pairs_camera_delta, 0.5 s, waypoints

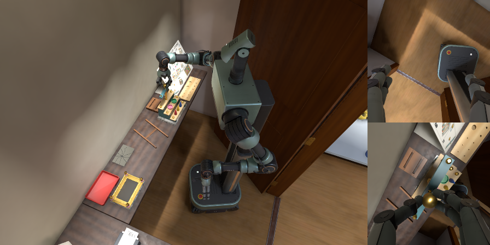R -136 -269 1692, -2 58 82, 98 -16 14, 16, tips 0 -17 144, 12 15 146, -12 17 146. L 128 402 1488, 0 66 75, -10 -75 66, 126, tips 0 75 145, 12 -74 147, -12 -74 147. Base. Camera 1513, 1 -59 -81

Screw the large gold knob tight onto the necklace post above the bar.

R: position x=-1 y=+7 z=+12 rotation rx=-1.2 ry=+0.7 rz=-0.5 grip=-15 thumb thumb_x=+0 thumb_y=+14 thumb_z=-6 index index_x=+0 index_y=-10 index_z=-4 middle middle_x=+0 middle_y=-12 middle_z=-4 | L: position x=+0 y=+0 z=+0 | base forward=+0 left=+0 turn_left=+0.0
